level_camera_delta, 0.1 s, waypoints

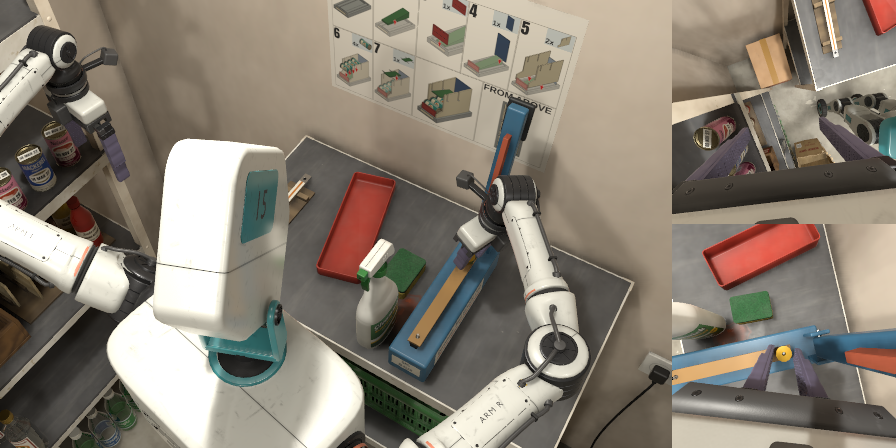R 218 1148 788, -15 97 20, 81 0 59, 36. L -489 980 924, 0 100 0, 74 0 -67, 128. Camera 1253, -3 79 61, 100 4 0

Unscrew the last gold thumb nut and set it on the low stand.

R499499499501576500500 L500500500500498500500
